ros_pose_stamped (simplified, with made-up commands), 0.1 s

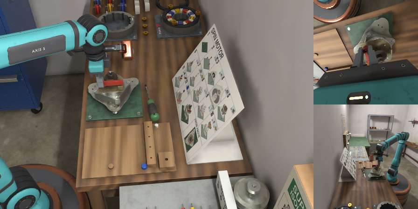R 470 98 928, 0 0 -100, 38 92 0, 15. Camera 233 -841 1801, 30 62 -73, 89 -46 -1
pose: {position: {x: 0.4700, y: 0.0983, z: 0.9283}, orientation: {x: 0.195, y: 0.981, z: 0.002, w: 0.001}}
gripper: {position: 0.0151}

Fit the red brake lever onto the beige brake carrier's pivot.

pose: {position: {x: 0.4703, y: 0.0985, z: 0.9152}, orientation: {x: 0.193, y: 0.981, z: 0.002, w: 0.001}}
gripper: {position: 0.0086}
